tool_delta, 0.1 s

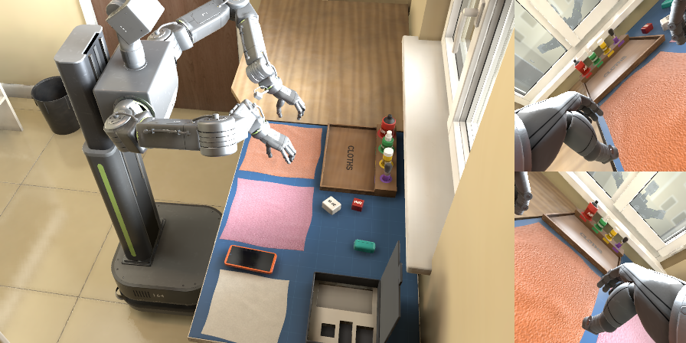R 20 1181 1188, 4 100 -2, 98 -4 -21, 52, tips 13 7 105, 18 71 106, 3 72 105, -10 72 102, -23 74 92. L 60 1181 1385, 4 100 -1, -98 4 20, 53, tips 12 -6 105, 18 -72 105, 3 -71 106, -10 -72 102, -23 -73 91. Base. Camera 1247, -3 72 69, 100 5 0

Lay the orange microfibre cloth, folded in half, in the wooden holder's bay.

R497502502500500500501t500500500i500501500m500500500r500499500l501500500 L503498501500500500501t500500500i500500500m500499500r500500500l500500500 B499502502
